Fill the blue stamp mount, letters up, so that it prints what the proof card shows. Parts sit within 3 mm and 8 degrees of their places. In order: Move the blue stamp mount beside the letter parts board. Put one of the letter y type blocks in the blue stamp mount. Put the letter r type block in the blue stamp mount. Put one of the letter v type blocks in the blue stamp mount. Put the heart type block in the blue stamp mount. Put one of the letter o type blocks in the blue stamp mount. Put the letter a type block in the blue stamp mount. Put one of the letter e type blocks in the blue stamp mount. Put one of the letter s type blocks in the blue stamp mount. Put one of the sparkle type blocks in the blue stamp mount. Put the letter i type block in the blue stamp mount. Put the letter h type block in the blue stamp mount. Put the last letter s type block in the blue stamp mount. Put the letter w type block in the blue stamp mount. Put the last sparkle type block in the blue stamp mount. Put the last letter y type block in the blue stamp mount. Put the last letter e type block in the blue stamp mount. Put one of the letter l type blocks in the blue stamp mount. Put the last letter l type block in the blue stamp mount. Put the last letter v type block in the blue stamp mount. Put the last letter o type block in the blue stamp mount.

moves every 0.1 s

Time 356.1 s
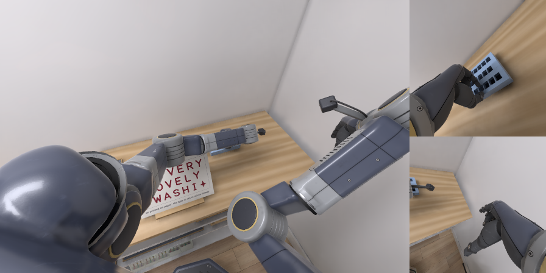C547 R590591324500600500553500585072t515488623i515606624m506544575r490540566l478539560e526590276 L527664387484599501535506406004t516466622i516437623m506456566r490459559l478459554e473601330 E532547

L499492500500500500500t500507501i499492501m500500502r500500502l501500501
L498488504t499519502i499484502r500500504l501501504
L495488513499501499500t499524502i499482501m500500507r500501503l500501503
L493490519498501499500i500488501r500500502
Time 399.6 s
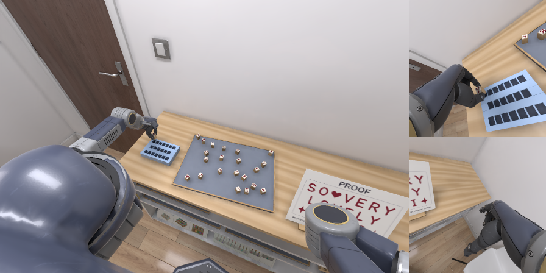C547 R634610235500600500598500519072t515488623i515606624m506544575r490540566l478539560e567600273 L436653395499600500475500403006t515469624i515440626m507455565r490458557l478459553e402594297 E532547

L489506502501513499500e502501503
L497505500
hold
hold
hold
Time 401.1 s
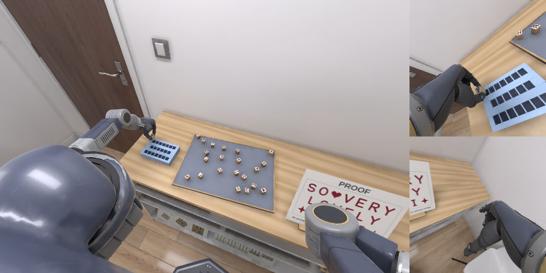C547 R634610235500600500598500519072t515488623i515606624m506544575r490540566l478539560e567600273 L433655396500600500464501407006t515469624i515440626m507455565r490458557l478459553e403594297 E532547

L500502499500501500500
L500506500
L501509500
L500509499
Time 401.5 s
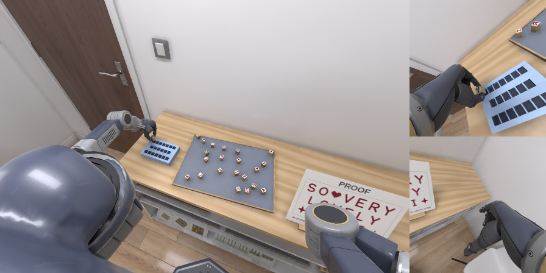C547 R634610235500600500598500519072t515488623i515606624m506544575r490540566l478539560e567600273 L433658396500600500464500407006t515469624i515440626m507455565r490458557l478459553e404595298 E532547

L500508499
L501506499
L501505499
L500505499
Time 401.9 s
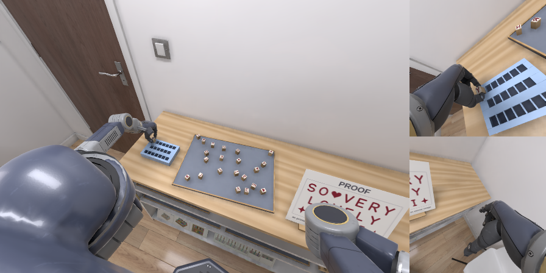C547 R634610235500600500598500519072t515488623i515606624m506544575r490540566l478539560e567600273 L433662396500600500464500407006t515469624i515440626m507455565r490458557l478459553e405597298 E532547

L500503499
L500502498
hold
hold
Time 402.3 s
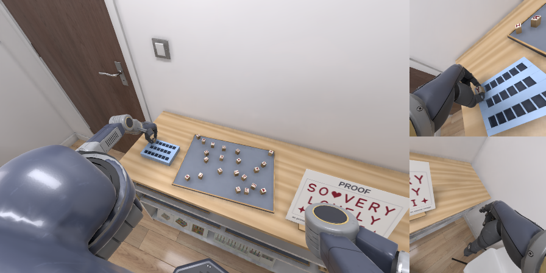C547 R634610235500600500598500519072t515488623i515606624m506544575r490540566l478539560e567600273 L433663396500600500464501407006t515468624i515440626m507455565r490458557l478459553e405598298 E532547

L500499499
hold
Lt500494499i501506498
Lt500498499i500502499
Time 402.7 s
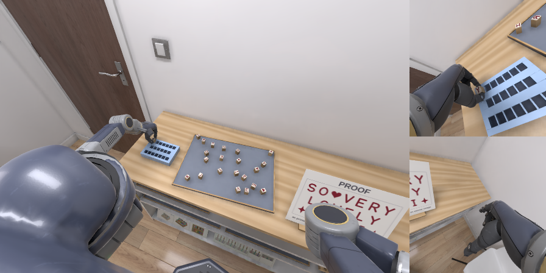C547 R634610235500600500598500519072t515488623i515606624m506544575r490540566l478539560e567600273 L433663396500600500464500407006t515469625i515440626m507455565r490458557l478459553e405598298 E532547

Lt500501500i500499500
Lt500502500i500498500
Lt500503500i499497500
Lt500504500i499496500
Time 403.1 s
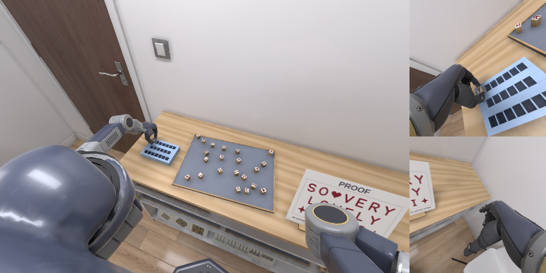C547 R634610235500600500598500519072t515488623i515606624m506544575r490540566l478539560e567600273 L433663396500600500464500407010t515471624i515437626m507455565r490458557l478459553e405598298 E532547

Li500495500m500502503r500501504l500501502
Lt500501500i500497500m500502504l501502503
Lm500502505l501501505
Lt500499500m500499506r500500502
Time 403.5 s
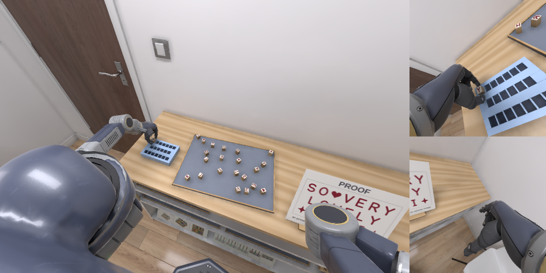C547 R634610235500600500598500519072t515488623i515606624m506544575r490540566l478539560e567600273 L433663396500600500464500407013t515473624i515433626m507458569r490459562l479461557e405598298 E532547

L501497498i500501499r500500502l500500503
L501491498m500499504
L500483499r500500502l500500502
L500480499r500500502e494489502
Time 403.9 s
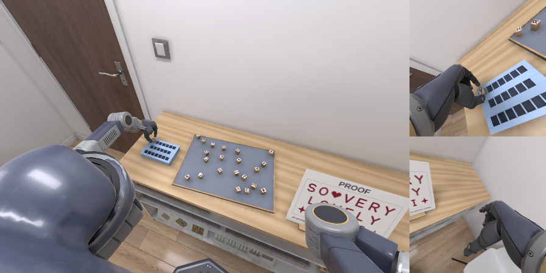C547 R634610235500600500598500519072t515488623i515606624m506544575r490540566l478539560e567600273 L433658396500600500464501407012t515473624i515434625m507457574r490459564l479461559e404597298 E532547

L500482499
L501489499r500501501
L500495499r500501501
hold
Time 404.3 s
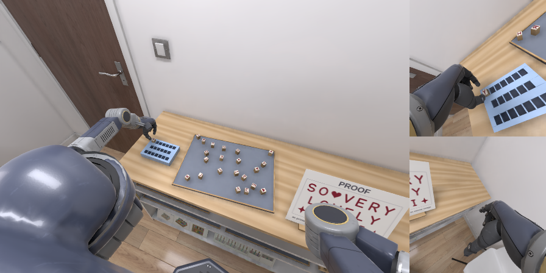C547 R634610235500600500598500519072t515488623i515606624m506544575r490540566l478539560e567600273 L433655396500600500464500407012t515473624i515434625m507457574r490460566l479461560e403594298 E532547

hold
hold
Le506511499
L501499499e513523497
Le517527497
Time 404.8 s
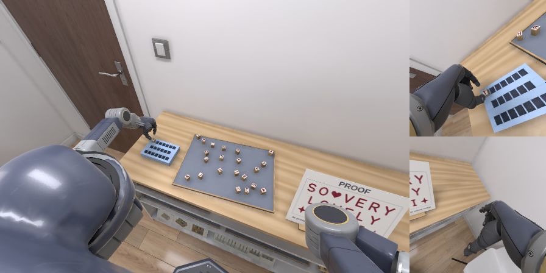C547 R634610235500600500598500519072t515488623i515606624m506544575r490540566l478539560e567600273 L433654397501600500464501407012t515473624i515434625m507457574r490460566l479461560e405599297 E532547

Le519526498
Le520524499
Le521522500
Le522520501
